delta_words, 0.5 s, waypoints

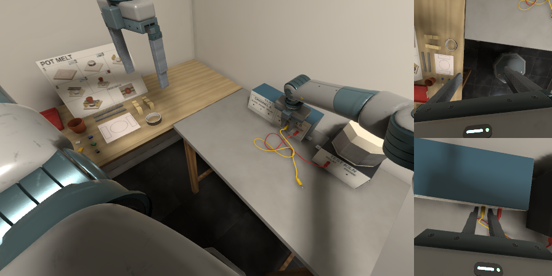R 380 566 561, 26 94 22, 63 0 -77, 27. L -171 238 436, 0 100 0, 82 0 -57, 128. Camera 1482, 0 76 65, 100 0 0

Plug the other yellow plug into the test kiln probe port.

R left 10 up 25 near 15 tipaway 0 L right 0 tipaway 0
